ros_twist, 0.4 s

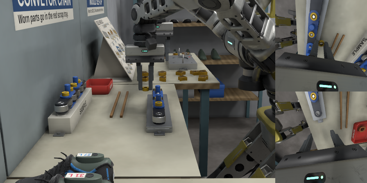R 356 -41 143, 1 1 -100, 100 2 1, 60. L 388 166 90, 0 1 -100, 100 2 0, 19. Base. Camera 343 1154 326, 7 -97 -25, -100 -6 -3

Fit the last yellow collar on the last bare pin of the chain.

right_twist: {linear: {x: 0.001, y: -0.144, z: 0.010}, angular: {x: 0.00, y: 0.00, z: 0.00}}
right_gripper: {position: 0.060}
left_twist: {linear: {x: -0.080, y: -0.071, z: 0.020}, angular: {x: 0.00, y: 0.00, z: 0.00}}
left_gripper: {position: 0.000}
cmd_vel: {linear: {x: 0.000, y: 0.000}, angular: {z: 0.000}}
